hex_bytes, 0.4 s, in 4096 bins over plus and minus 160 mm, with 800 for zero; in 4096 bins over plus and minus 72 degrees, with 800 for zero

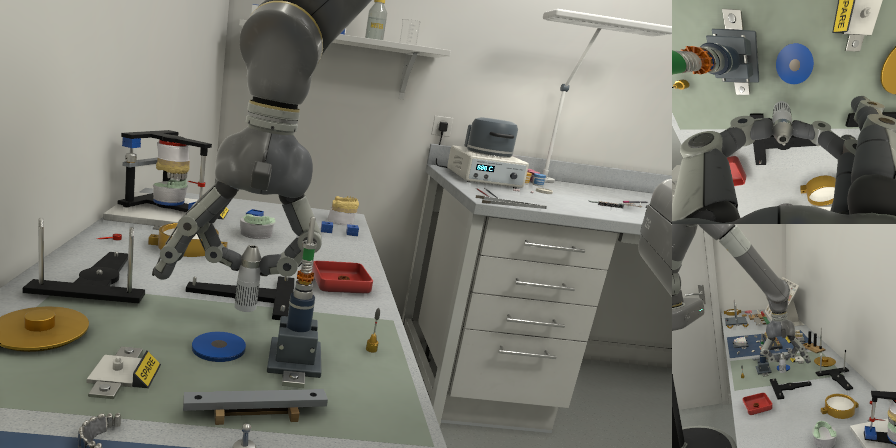R -77 245 639, -6 100 -1, -100 -6 -2, 19, tips 0 -24 157, 30 96 176, 0 18 159, -30 98 175. Camera 1181, 4 26 96, 99 -13 0

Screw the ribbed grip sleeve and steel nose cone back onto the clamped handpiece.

8F47613C87FA7FC7FFF8C800800800800800800800800800800800800
